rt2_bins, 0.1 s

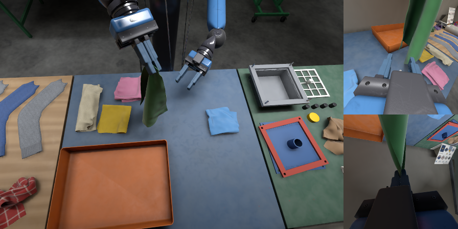R 484 -19 392, 68 48 -55, -61 79 -7, 6. L 385 87 191, 77 -56 -31, -59 -80 0, 46. Base. Camera 738 10 704, -39 5 -92, 0 100 6

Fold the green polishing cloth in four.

0 128 128 128 128 128 128 241 128 128 128 128 128 128 130 128 128 128
